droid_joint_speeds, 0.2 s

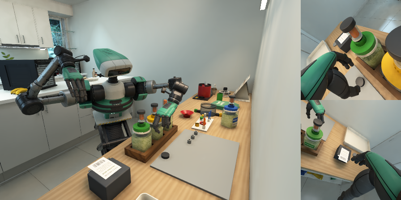R joints 102 63 -32 120 -88 110 -144, 424 -241 318, 1 -1 -100, 96 27 0, 96, tips 15 -12 123, 21 106 124, 4 106 125, -13 107 122, -28 104 102. L joints 119 41 -95 78 124 -68 -44, 604 110 146, 1 0 -100, -21 98 0, 55, tips 15 -12 124, 24 -81 125, 6 -82 125, -10 -40 66, -22 -39 60. Torso joints 143. Base. Camera 1198 -263 491, -86 44 -27, 46 89 -1

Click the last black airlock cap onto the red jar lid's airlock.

[-0.09, 0.05, 0.00, 0.04, -0.01, -0.07, -0.01, 0.00, 0.000, 0.000, 0.000, 0.000, 0.000, 0.000, 0.000, 0.000, 0.000, 0.000, 0.000, 0.000, 0.000, 0.000, 0.000, -0.45, -0.30, -0.04, -0.48, -0.03, 0.16, -0.43, 0.43, 0.000, 0.000, 0.000, 0.000, 0.000, 0.000, 0.000, 0.000, 0.000, 0.000, 0.000, 0.000, 0.000, 0.000, 0.000, 0.016, 0.000, 0.000, 0.00]
